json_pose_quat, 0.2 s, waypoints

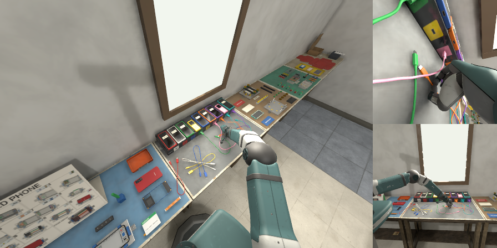R 604 504 -2, 39 -10 -91, 33 94 3, 0, tips 18 38 105, 20 51 106, 6 44 69. Base. Head 52 50. Camera -14 233 825, 40 51 -77, 79 -62 0
{"arm": {"position": [0.604, 0.504, -0.002], "rotation": [0.208, 0.168, 0.964, -0.018], "gripper": 0.000, "thumb": [0.018, 0.038, 0.105], "index": [0.020, 0.051, 0.106], "middle": [0.006, 0.044, 0.069]}, "base": [0.000, 0.000, 0.000], "head": [0.908, 0.873]}

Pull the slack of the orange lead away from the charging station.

{"arm": {"position": [0.604, 0.501, -0.009], "rotation": [0.206, 0.166, 0.964, -0.022], "thumb": [0.019, 0.050, 0.098], "index": [0.022, 0.039, 0.100], "middle": [0.006, 0.044, 0.066]}}
